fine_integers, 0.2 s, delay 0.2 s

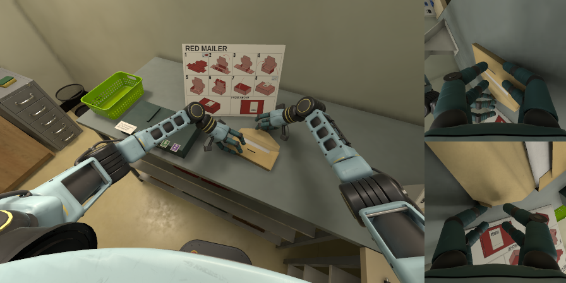R 650 -111 832, 30 54 -79, -39 82 42, 24, tips 19 -20 131, 19 20 131, -19 20 131, -19 -20 131. L 506 -19 839, -10 -79 -61, 24 57 -78, 23, tips 18 20 131, 19 -20 131, -19 -19 131, -19 20 131. Base. Head 10 54. Camera 124 13 1395, 57 10 -81, 18 -98 0
65036,-11085,83172,-4253,26059,7141,2437,1902,-2027,13082,1857,2031,13097,-1857,1987,13102,-1857,-2001,13136,50552,-1909,83871,4132,27673,-13823,2319,1846,1958,13130,1857,-1981,13117,-1857,-1945,13087,-1857,2036,13113,0,0,0,1805,9490

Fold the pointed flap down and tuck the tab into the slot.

64450,-11050,85069,-3684,25891,9064,2443,1863,-1938,13108,1857,2038,13092,-1857,2037,13053,-1857,-1964,13058,50569,-1848,83442,4065,27737,-13829,2529,1851,2155,13141,1857,-2042,13112,-1857,-1983,13096,-1857,3981,13373,6,1,0,1811,9490
